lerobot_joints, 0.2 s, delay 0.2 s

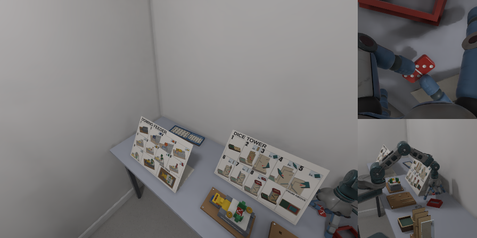R joints 80 -49 46 86 0 48 -112, 478 -391 25, 0 0 -100, 14 99 0, 16, tips 0 -17 127, 104 0 153, 0 18 127, -103 0 154. Torso joints 585. Base. Camera 25 188 772, 78 23 -58, 29 -96 0
{"j1.pos": 79.6, "j2.pos": -49.3, "j3.pos": 45.8, "j4.pos": 86.4, "j5.pos": 0.2, "j6.pos": 47.8, "j7.pos": -112.5, "grip.pos": 10, "thumb_x.pos": 0.0, "thumb_y.pos": -17.3, "thumb_z.pos": 126.9, "index_x.pos": 103.7, "index_y.pos": 0.0, "index_z.pos": 153.5, "middle_x.pos": 0.0, "middle_y.pos": 17.8, "middle_z.pos": 126.6, "ring_x.pos": -103.3, "ring_y.pos": 0.0, "ring_z.pos": 153.5, "t1.pos": 585.1, "forward.pos": 0.0, "left.pos": 0.0, "turn_left.pos": 0.0}

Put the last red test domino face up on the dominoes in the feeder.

{"j1.pos": 84.2, "j2.pos": -49.7, "j3.pos": 36.9, "j4.pos": 91.2, "j5.pos": 0.2, "j6.pos": 51.7, "j7.pos": -116.6, "grip.pos": 1, "thumb_x.pos": 0.0, "thumb_y.pos": -15.5, "thumb_z.pos": 125.6, "index_x.pos": 100.9, "index_y.pos": 0.0, "index_z.pos": 155.0, "middle_x.pos": 0.0, "middle_y.pos": 14.8, "middle_z.pos": 124.4, "ring_x.pos": -103.8, "ring_y.pos": 0.0, "ring_z.pos": 152.3, "t1.pos": 585.2, "forward.pos": 0.1, "left.pos": 0.0, "turn_left.pos": 0.0}
